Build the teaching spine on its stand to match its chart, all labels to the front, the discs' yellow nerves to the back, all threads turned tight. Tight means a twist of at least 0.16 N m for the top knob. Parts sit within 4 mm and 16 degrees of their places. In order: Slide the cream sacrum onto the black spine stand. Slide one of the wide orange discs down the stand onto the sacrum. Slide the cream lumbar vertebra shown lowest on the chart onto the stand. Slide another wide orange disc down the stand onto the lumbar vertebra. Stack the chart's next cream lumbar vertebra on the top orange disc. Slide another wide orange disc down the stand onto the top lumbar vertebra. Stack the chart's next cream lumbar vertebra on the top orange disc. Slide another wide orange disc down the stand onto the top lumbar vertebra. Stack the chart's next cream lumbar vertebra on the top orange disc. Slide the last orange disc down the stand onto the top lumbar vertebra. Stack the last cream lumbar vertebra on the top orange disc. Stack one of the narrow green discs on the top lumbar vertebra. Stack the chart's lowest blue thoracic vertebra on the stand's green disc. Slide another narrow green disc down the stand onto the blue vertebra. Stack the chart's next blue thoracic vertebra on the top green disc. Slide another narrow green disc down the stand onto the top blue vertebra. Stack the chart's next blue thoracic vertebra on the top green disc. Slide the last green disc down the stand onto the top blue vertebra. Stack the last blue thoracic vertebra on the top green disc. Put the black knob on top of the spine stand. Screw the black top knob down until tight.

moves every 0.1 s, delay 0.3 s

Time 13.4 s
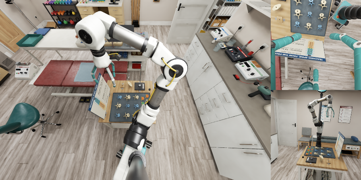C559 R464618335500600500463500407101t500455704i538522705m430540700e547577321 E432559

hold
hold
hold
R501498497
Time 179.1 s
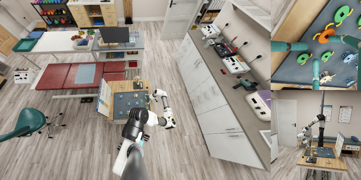C562 R543805365463593497410463477047t500475668i534522699m479512667e581722279 E431561

R485500501
R486500498
R487500495
R487500494
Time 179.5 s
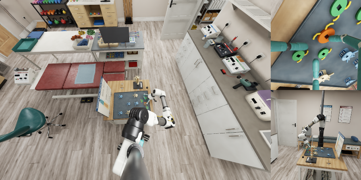C562 R538805366463593497410463477047t500475668i534522699m479512667e580723280 E431561

R486500494
R486500495
R485500497
R485500498
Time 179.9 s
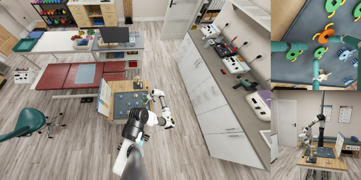C562 R535805365463593497410463477046t500475668i533521698m479512667e579724280 E431561

R485500498
R485500498
R485500498
R484500499
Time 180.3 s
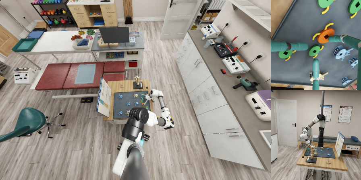C562 R531805364463593497410463477046t500475668i533521698m479512667e578724279 E431561

R485500499
R485500499
R486500498
hold
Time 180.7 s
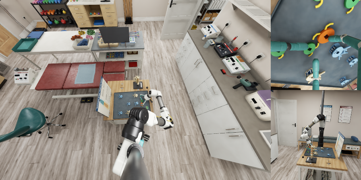C562 R526805364463593497410463477046t500475668i534521698m479512667e577725280 E431561

R493500499
hold
hold
hold
